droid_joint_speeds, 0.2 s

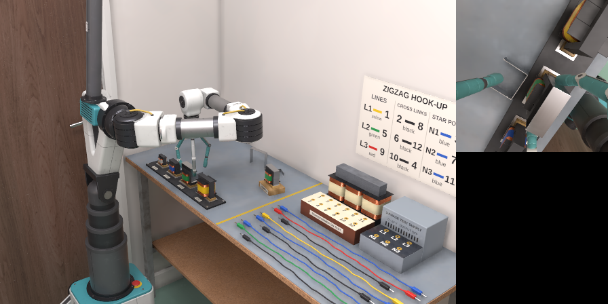R joints 101 42 -93 127 -89 87 84, 365 -82 872, 2 1 -100, -100 -2 -2, 83, tips 0 -53 199, 40 22 200, -39 23 200. Torso joints 269. Base. Camera -622 -1761 1837, 51 75 -42, 82 -57 0

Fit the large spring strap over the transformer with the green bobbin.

[-0.02, 0.00, -0.05, 0.00, -0.05, -0.04, 0.00, 0.61, 0.000, 0.000, 0.000, 0.000, 0.000, 0.000, 0.000, 0.000, 0.000, 0.001, 0.000, 0.000, 0.00]
